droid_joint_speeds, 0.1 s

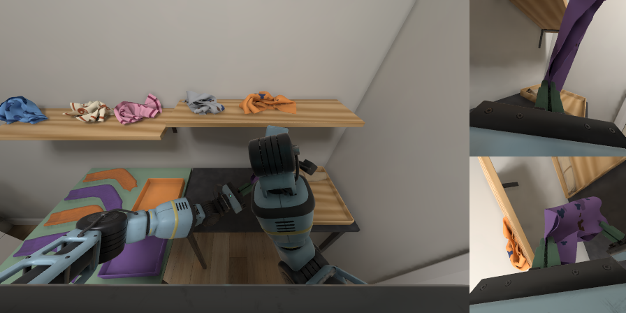R joints 41 -12 -29 123 -38 -109 113, 485 -118 381, 80 -25 -55, -52 17 -84, 3. L joints 61 17 -97 70 63 40 -5, 512 -75 164, 50 -84 20, -86 -51 -1, 3. Torso joints 507. Base. Head 0 42. Camera 110 0 679, 74 0 -67, 0 -100 0

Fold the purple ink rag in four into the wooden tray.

[-0.01, 0.00, 0.00, 0.00, 0.00, 0.00, 0.00, 0.97, -0.33, 0.03, 0.55, 0.01, -0.65, -0.28, 0.25, 0.97, 0.002, 0.000, 0.000, 0.00, 0.00, 0.00]
